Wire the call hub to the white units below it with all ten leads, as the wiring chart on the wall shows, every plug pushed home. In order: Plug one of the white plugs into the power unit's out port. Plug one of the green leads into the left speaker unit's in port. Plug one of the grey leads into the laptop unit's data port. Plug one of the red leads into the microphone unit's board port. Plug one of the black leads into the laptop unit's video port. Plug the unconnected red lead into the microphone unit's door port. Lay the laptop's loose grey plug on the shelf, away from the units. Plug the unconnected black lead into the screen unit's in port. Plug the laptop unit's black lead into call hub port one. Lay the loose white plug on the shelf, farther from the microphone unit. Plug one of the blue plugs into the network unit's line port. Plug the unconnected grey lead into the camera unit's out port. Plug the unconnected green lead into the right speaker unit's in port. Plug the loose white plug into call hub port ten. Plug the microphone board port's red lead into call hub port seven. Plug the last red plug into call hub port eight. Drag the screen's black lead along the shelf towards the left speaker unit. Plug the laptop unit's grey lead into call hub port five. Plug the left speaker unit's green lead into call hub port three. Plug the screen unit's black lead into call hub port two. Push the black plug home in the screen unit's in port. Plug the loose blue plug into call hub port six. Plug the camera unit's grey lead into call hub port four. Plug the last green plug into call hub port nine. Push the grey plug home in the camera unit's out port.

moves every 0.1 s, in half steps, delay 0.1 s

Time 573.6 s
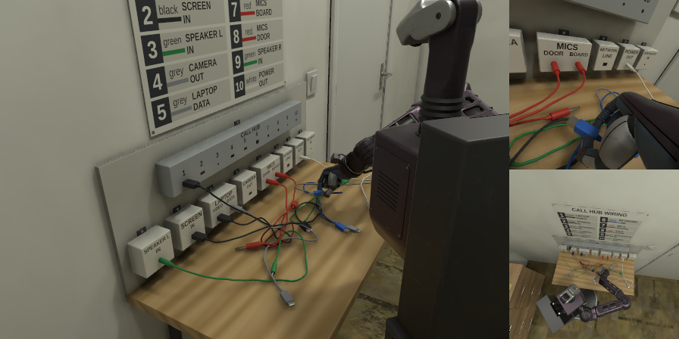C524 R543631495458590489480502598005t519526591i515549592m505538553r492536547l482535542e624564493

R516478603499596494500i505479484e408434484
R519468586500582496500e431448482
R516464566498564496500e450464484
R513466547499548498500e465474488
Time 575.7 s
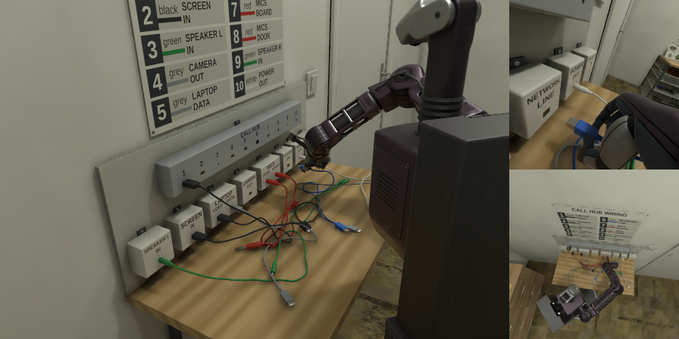C524 R537627533467590527554495584004t517527591i515549592m505538553r491536547l481535542e595555490

R480500509t500520487i504481486
Rt499516490i503485490m500501499r500500499
R499498498t498512493i502489493
hold
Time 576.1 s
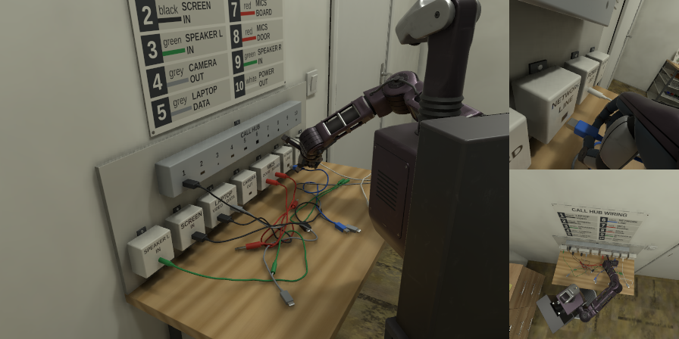C524 R532628536466590527551494586005t517527591i515549592m505538552r491536547l481535542e593558490

hold
hold
hold
hold
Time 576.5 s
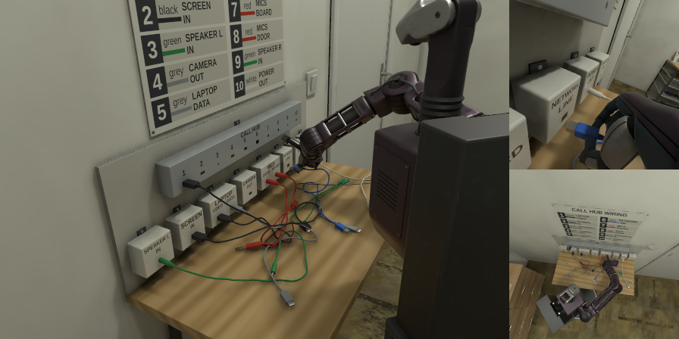C524 R532628536466590527551494586005t515527591i515550592m505539552r491536546l481535542e593558490

R499498498
R498498501502508504500
R496498502503514505500
R494498501503518505500
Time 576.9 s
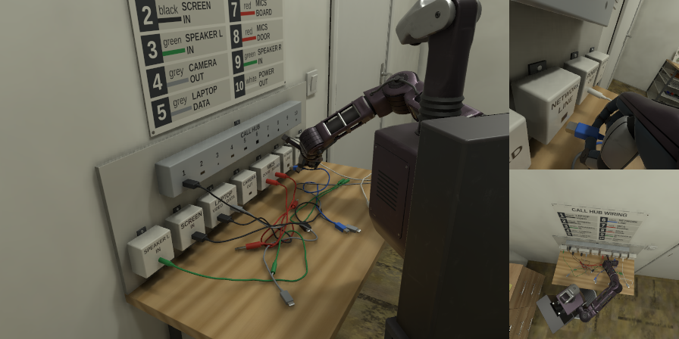C524 R532628536466590528553494585005t515527590i515550592m505539552r491536546l481535542e592558490

R492498502503520505500e486516498
R492498502503518505500e491520500
R492498502503514505500e492524502
R488498503502508504500e494520501
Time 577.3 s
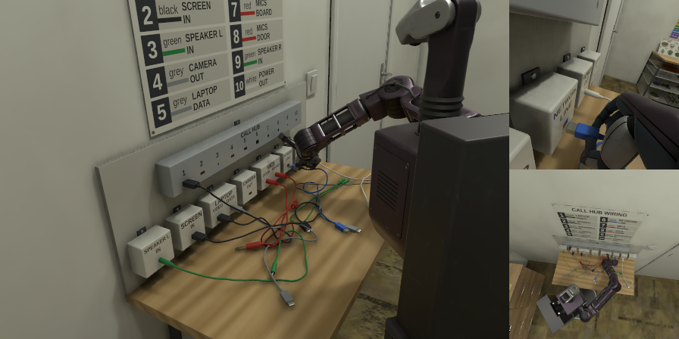C524 R531628537466588533562495578005t515527590i515550592m505539552r491536546l481535542e590561490

R487498506e494520501
hold
Rt502512494i503487492m500499501
Rt502515493i503484490
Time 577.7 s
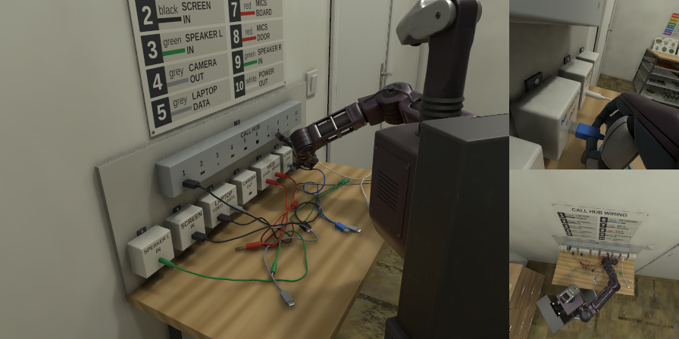C524 R529627538466587536566495575005t514527590i515550592m505539552r491536546l481535542e589565490

R496500500t503517491i504482488
Rt504519489i505481486
Rt504521487i505479484
Rt504523485i505477482
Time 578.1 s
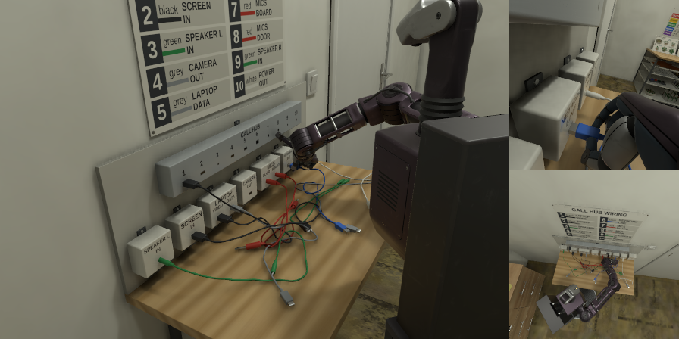C524 R529627538466587536566495575004t514527590i515550592m505538553r491536546l481535542e589565490

hold
R496500502500498504500
R493502503501492511500
R490502507502492514500
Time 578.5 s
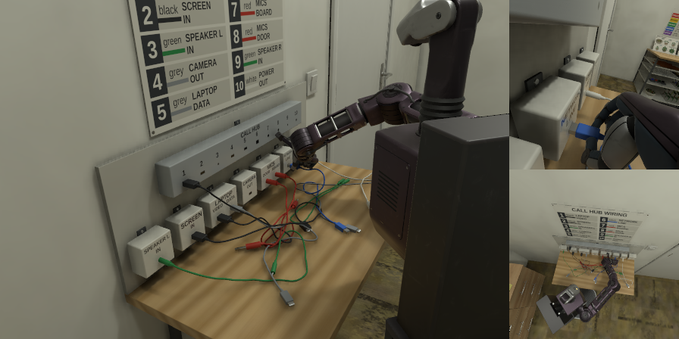C524 R529627539465587536566496575004t514527590i515550592m505538553r491536546l481535542e589565490

R486502509499498512500
R480500509497506508500
R474500510494510507500t505524484i505476481
R474502510495508504500e480520496
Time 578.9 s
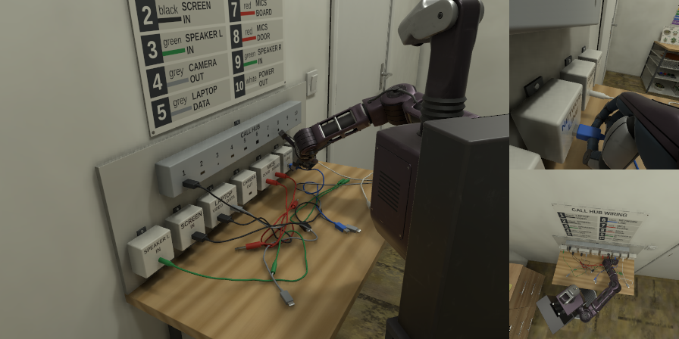C524 R528628540458584535565501576004t511528590i515550593m505538553r491536546l481535542e591566491

R480502509497504504500
hold
hold
hold
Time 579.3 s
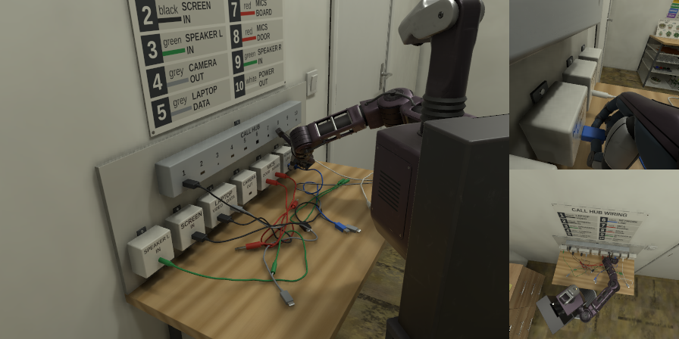C524 R526627541457583535568505573003t508529589i515551593m505538553r491536546l481535542e589568491

hold
R492502502t510523486r500500501l500500501
R496500500t509517491i504481487m500500502l501499502
R497500499t507504498i501495495m500500505r500499503l501498504
R497500499t506494502i499505499m500499509r500498507l501497505
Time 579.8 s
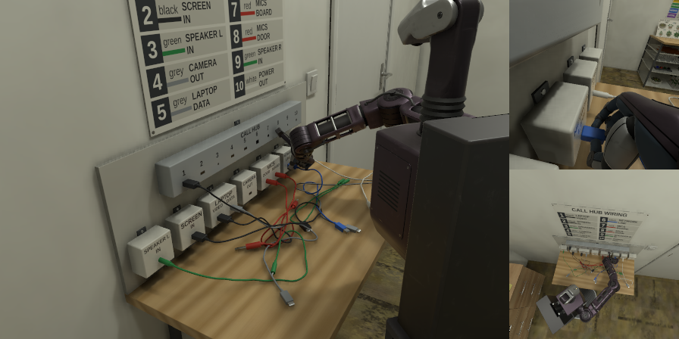C524 R526627541457583535568505573003t508529590i515550593m505538553r491536547l481535543e589568491

R499500498t506492502i499507499m500499507r500499504l500499505
R501498497t504492502i498508500m500500502
R511492490t501497500i499504500m500500503r500500502l500500502
R523484483t500500499i500501500m500500503e521470503
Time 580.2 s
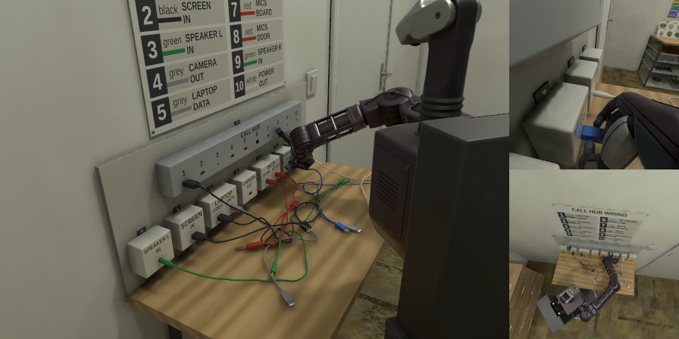C524 R526627540457583535568505573013t515521591i514557592m505536560r491535552l482533549e590568491

R540472472i500499500m500500502e535450503
R552466464r500500501e547442502
R559462461e549434496
R557464462e548436493
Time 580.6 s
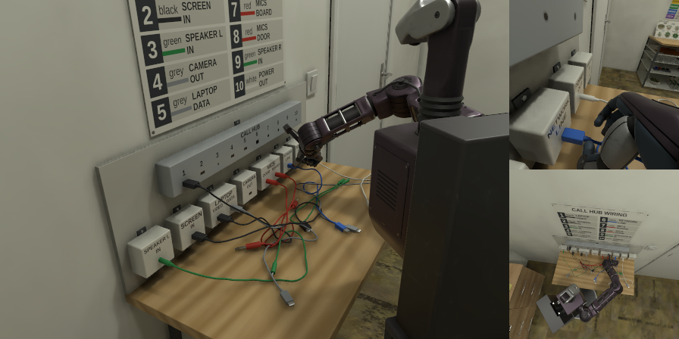C524 R531624537457583535568505573014t515521590i514558592m505536563r491534554l482532550e596559492

R547468469r500499501e540450492
R534476475
R518488487
R506494493
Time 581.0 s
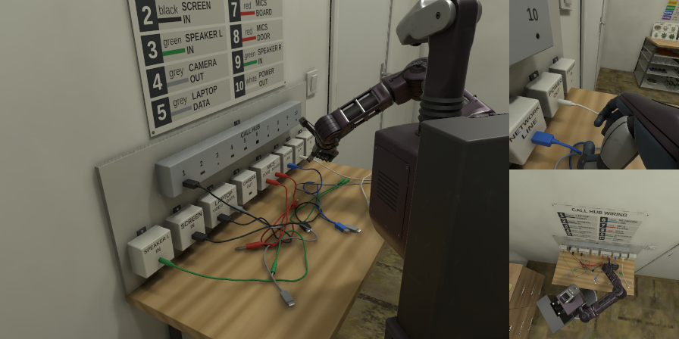C524 R543617530457583535568505573013t515521590i514558592m505536563r492534555l482532550e605550490

hold
hold
hold
B500499501
B499496505
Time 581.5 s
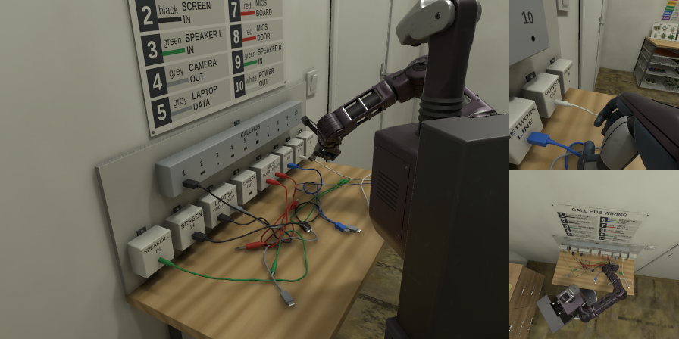C524 R544616529457583535568505573013t515521590i514558592m505536563r492534556l482532550e606549490

B498492512
B497488519
B497484525
B496480531
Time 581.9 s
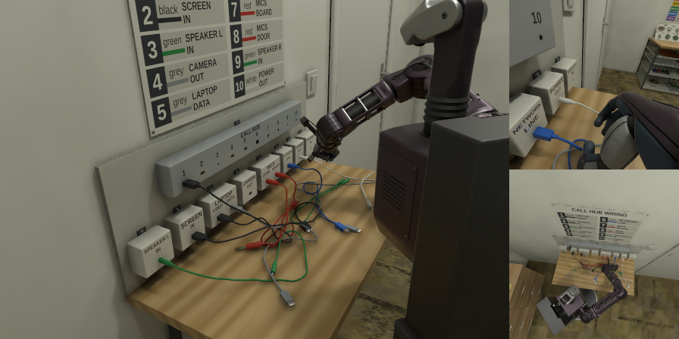C524 R542616528456583533566505575013t515521590i514558592m505536563r492534556l482532550e605549491

B496475537
B495471543
B494468548
B493465554
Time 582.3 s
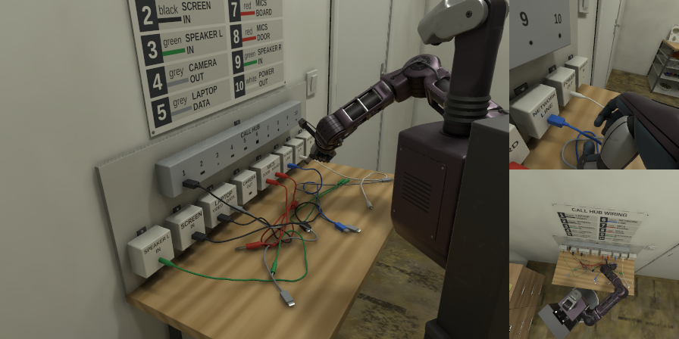C524 R538616524452583528557505582013t515521590i514558592m505536563r492534556l482532550e605549494

B493461560
B493458564
R500500500 B493454569
B493452572
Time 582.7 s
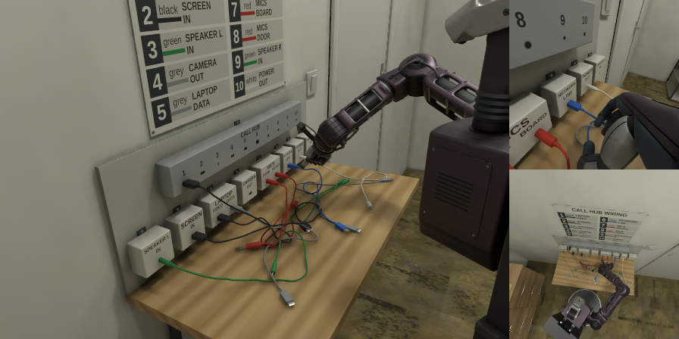C524 R532616516448583519541505591013t515521590i514558592m505536563r492534556l482532550e604549498

B492449576
B492447581
B492445583
B492443585
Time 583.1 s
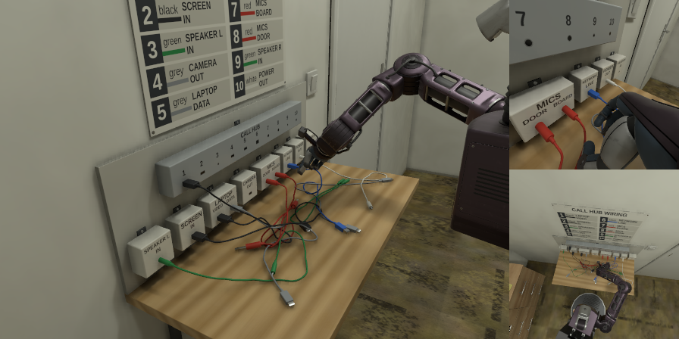C524 R527616505445583508521505598013t515521590i514558592m505536563r492534556l482532550e601549503

B491442588
B492442589
B492440591
B491439591
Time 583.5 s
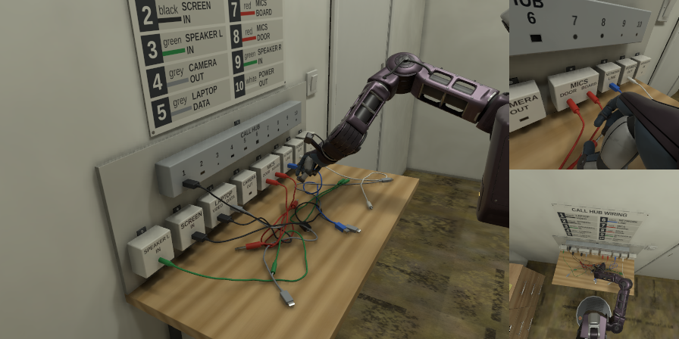C524 R525616492445583494496505600013t515521590i514558592m505536563r492534556l482532550e596549508

B491440590
B491439591
B492441589
B492441589
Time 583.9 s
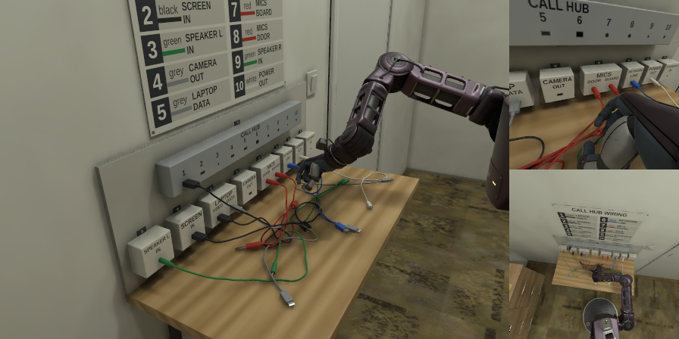C524 R526616478448583480470505595013t515521590i514558592m505536563r492534556l482532550e591549512

B492442588
B492443586
B492445584
B492447580
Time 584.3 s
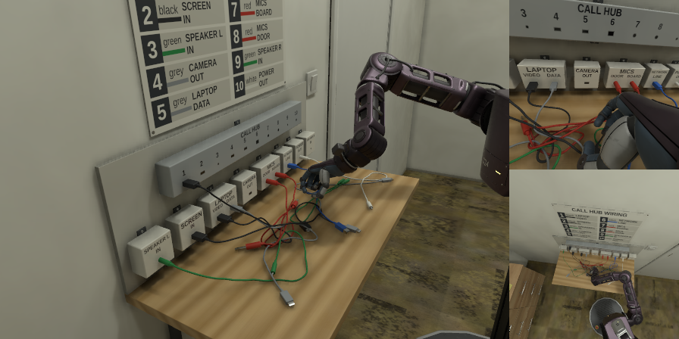C524 R530616465455583468448505585013t515521590i514558592m505536563r492534556l482532550e584549514

B492450575
B492452572
B493455568
B493458563
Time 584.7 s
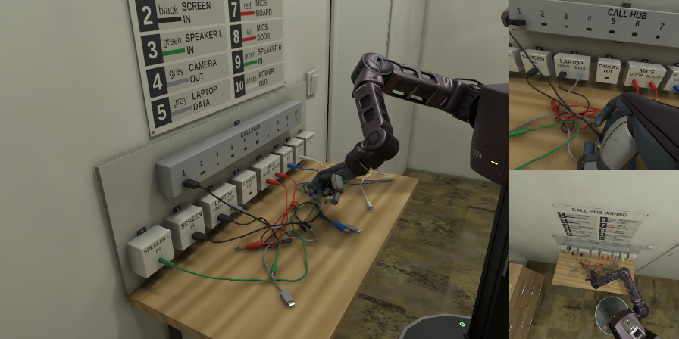C524 R536616455463583459431505572013t515521590i514558592m505536563r492534556l482532550e579549515

B493461559
B494465554
B494468549
B495472542
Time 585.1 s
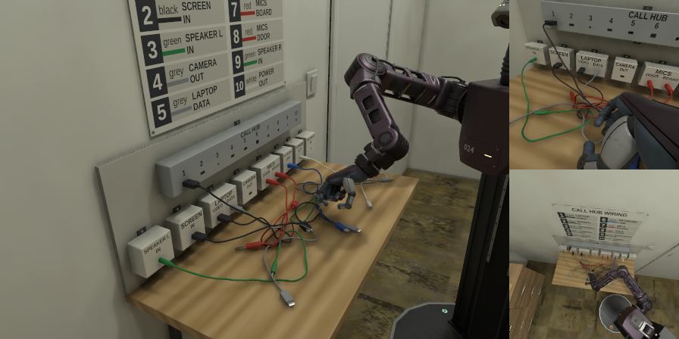C524 R542616449470583453420505559013t515521590i514558592m505536563r492534556l482532550e574549514

B495476537
B496480531
B497484525
B498488518
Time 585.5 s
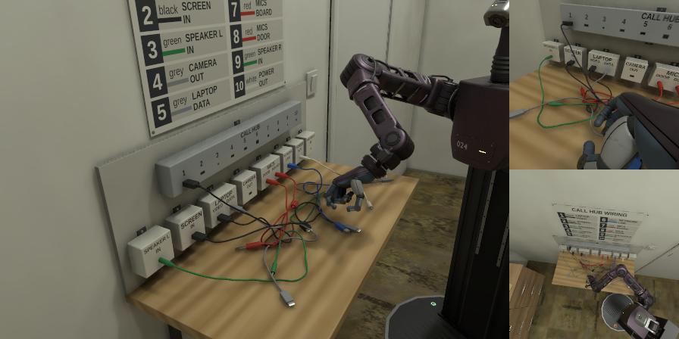C524 R546616445475583451414505551013t515521590i514558592m505536563r492534556l482532550e571549514

B498492511
B499496505
hold
hold
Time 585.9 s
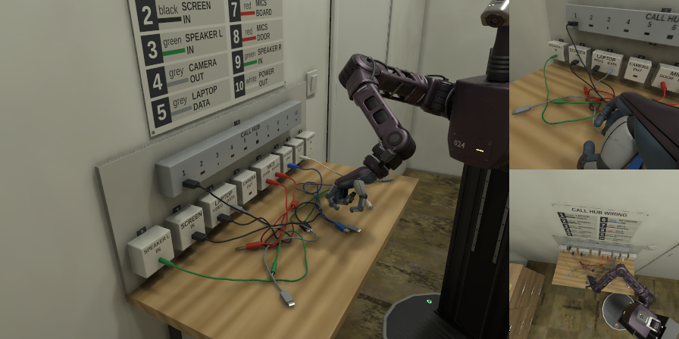C524 R547616444477583450413505549013t515521590i514558592m505536563r492534556l482532550e570549514

hold
hold
hold
R503502501502498499500
R503510505504490494500
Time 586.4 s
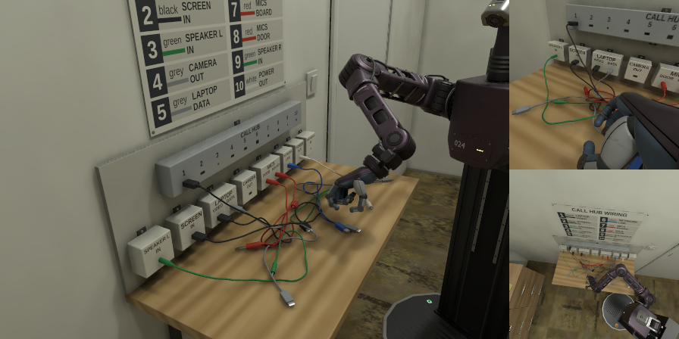C524 R547616444477583450413505549013t515521590i514558592m505536563r492534556l482532550e570549514

R503520512507480488500e484514532
R503530521509468482500e478522551
R506538526510456480500e474532566
R507540534510446480500e473540579
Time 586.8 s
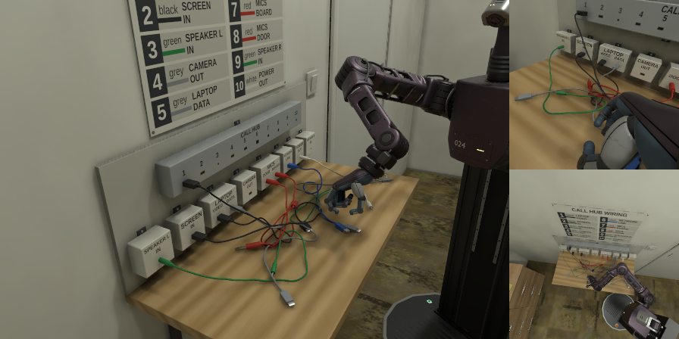C524 R547620446489587452408510537013t515521590i514558592m505536563r492534556l482532550e567551519

R511540541507438483500e476546589
R511534546500434487500e482548602
R511528550495432494500e490550604
R510520553490434502500e499546605
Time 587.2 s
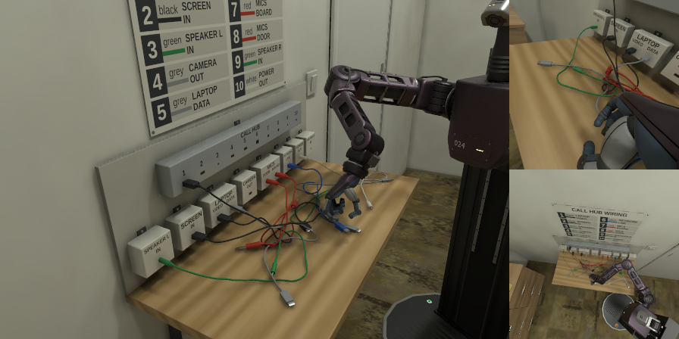C524 R550628454519589458402520498013t515521590i514558592m505536563r492534556l482532550e563560536

R508514554485438511500e508542605
R505508553484446517500e514538595
R504504549484456518500e518534584
R501500539486466518500e518528565
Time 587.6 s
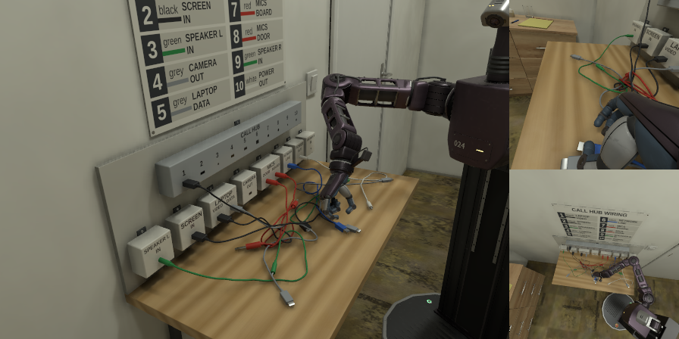C524 R551631464531587462410515460013t515521590i514558592m505536563r492534556l482532550e564569557

R500498529489476514500e514518544
R501500515494486510500e509508529
R503500505
R503500501
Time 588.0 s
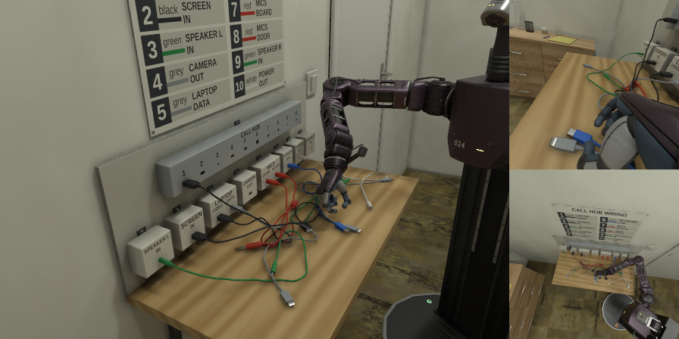C524 R551632472530587460420500440013t515521590i514558592m505536563r492534556l482532550e567573567

hold
hold
hold
R509498496502500499500t499490501i499512500
R514498493504498498500t498483507i498520510
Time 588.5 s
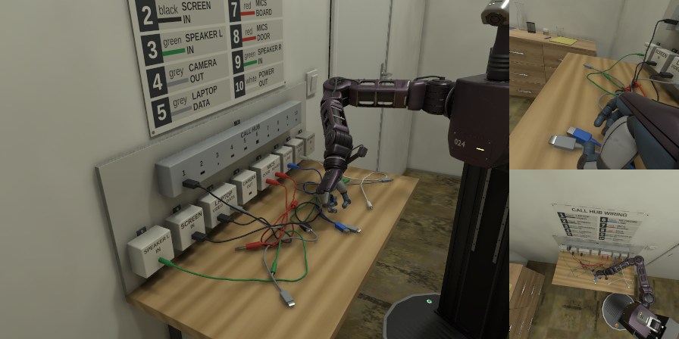C524 R551632472530587461420500440014t514521590i514558592m505536563r492534556l482532550e567573567

R519498493505498497500t499481512i499524513
R519500493505498497500t501481511i500514510
R519500493505498497500
R517498494504496498500t499494502i500501501
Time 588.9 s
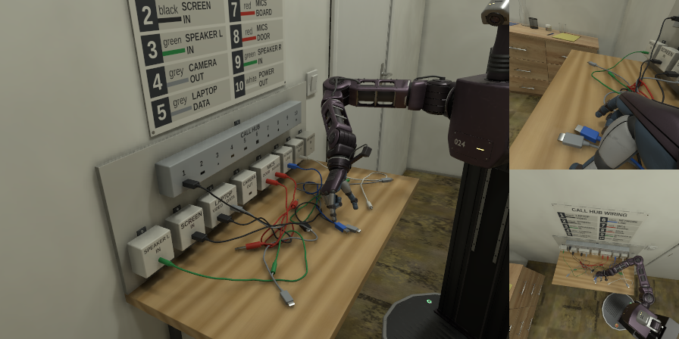C524 R555632471532588464421503439051t514497604i513584605m505536563r492534556l482532550e566572565

R519498493504496498500
R519498493504498498500
R519500493505498497500
R519500493505498497500
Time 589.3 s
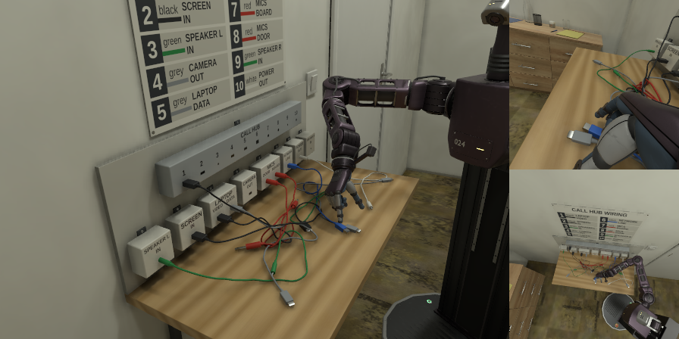C524 R558632470534588467422506437054t513493604i513583606m505536563r492534556l482532550e566571564

R519500493506496499500
R519498493
R519498493504498498500
R517498494505498497500
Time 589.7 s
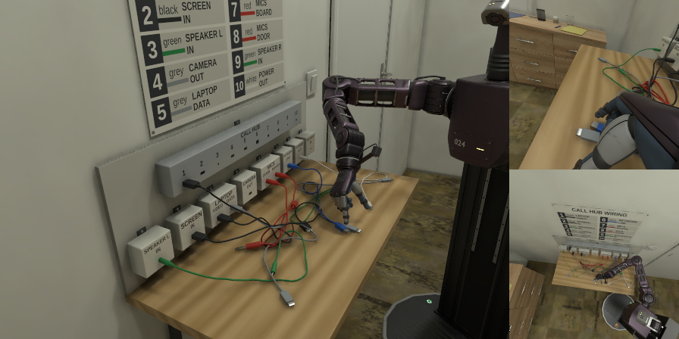C524 R561632469535589470424509436054t513494604i513583606m505536563r492534556l482532550e565571562

R517500494505496497500
R517502494504496498500
R513510494
R507520497502500499500
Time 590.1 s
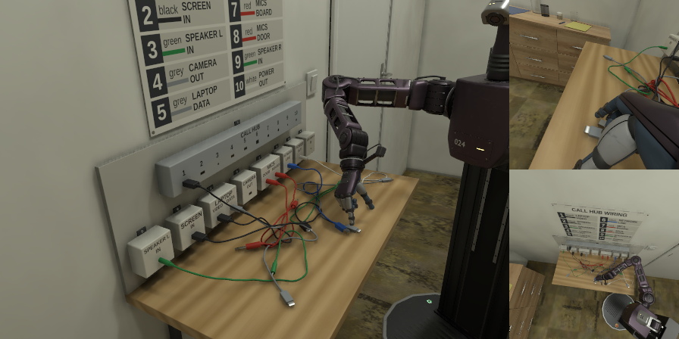C524 R564632468537589474425512435054t513494604i513583606m505536563r492534556l482532550e564570560

R502528499
R500530500
R491520504
R482510509
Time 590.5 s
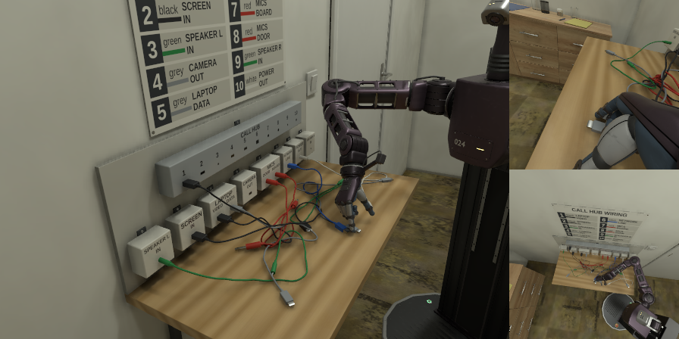C524 R565637468538589474425513435054t513494604i513583606m505536563r492534556l482532550e564573559

R473502504
R474500497
R473498491
R475498490e497486484
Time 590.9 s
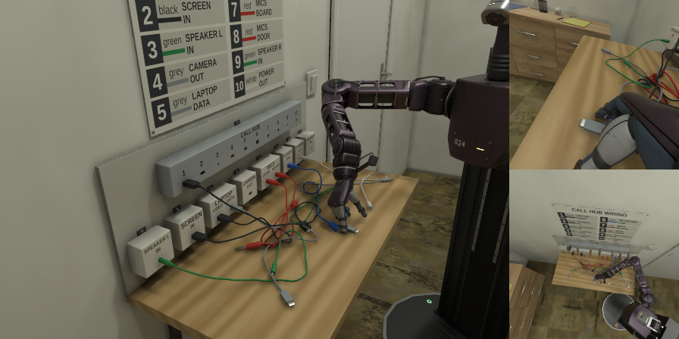C524 R559638469538589474425513435054t513494604i513583606m505536563r492534556l482532550e564573559

R485500492e498490490
hold
R500498500
hold
